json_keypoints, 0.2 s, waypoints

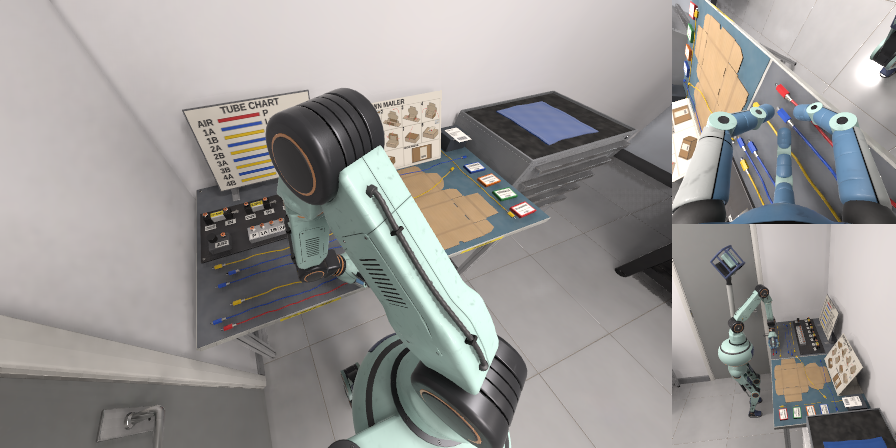R 300 -29 47, 1 -74 -67, -1 67 -74, 26, tips 0 -21 147, 18 11 146, -18 11 146. Base. Head -20 53. Camera 38 185 709, 56 -21 -80, -34 -94 0
{"arm": {"points": [298.9, 60.0, 127.3, 300.6, -44.5, 63.9, 300.3, -13.5, 29.7], "thumb": [0.0, -21.2, 146.5], "index": [18.0, 10.9, 146.0], "middle": [-18.0, 10.9, 146.0]}, "base": [0.0, 0.0, 0.000], "head": [-0.350, 0.926]}

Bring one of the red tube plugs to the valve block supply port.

{"arm": {"points": [289.4, 61.7, 112.8, 291.7, -43.3, 50.2, 291.0, -12.4, 15.6], "thumb": [0.0, -21.6, 146.0], "index": [18.2, 11.1, 146.2], "middle": [-18.2, 11.1, 146.2]}}
